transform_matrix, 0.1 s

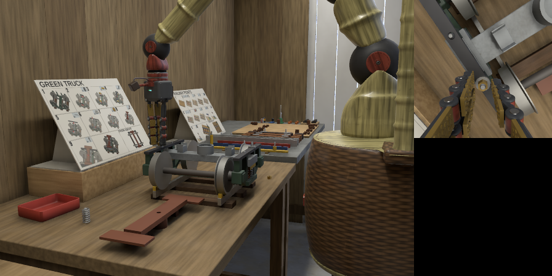R 648 36 171, 0 0 -100, -87 50 0, 24. Base. Camera 62 1103 364, 37 -92 -16, -93 -37 -1
matrix: -0.499 -0.866 0.001 0.648 -0.866 0.499 -0.002 0.036 0.001 -0.002 -1.000 0.171; gripper: 0.024
base: 0.000 0.000 0.000

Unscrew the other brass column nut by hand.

matrix: -0.499 -0.866 0.001 0.648 -0.866 0.499 -0.002 0.035 0.001 -0.002 -1.000 0.170; gripper: 0.007
